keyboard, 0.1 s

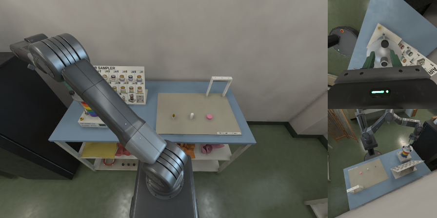R -532 477 587, 0 100 0, -55 0 84, 44. Base. Head 1 49. Camera 1571, 0 76 65, 100 0 0

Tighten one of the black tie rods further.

> a4 f5 q12
